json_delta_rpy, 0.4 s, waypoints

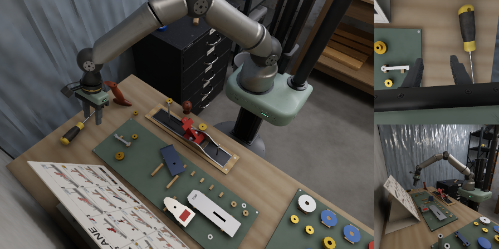R 636 -344 921, 33 3 -95, 10 -99 0, 46. Base. Camera 846 237 1639, -46 -34 -82, -62 78 3

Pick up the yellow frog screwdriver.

{"arm": {"position": {"x": 56.0, "y": -66.1, "z": -17.4}, "rotation": {"roll": 0.5, "pitch": -4.4, "yaw": 2.3}}, "base": {"forward": 0.0, "left": 0.5, "turn_left": 0.0}}
